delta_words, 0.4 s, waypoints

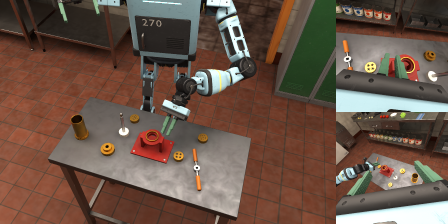R -315 620 1011, 31 51 -80, -94 5 -34, 110. L 4 997 756, -40 58 -71, -87 0 49, 15. Base. Camera 1140, 1 76 65, 100 -1 0

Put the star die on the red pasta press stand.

R right 1 L right 61 down 46 near 10 tipaway 2 ccw 2 tipright 1 open 48 B500500500
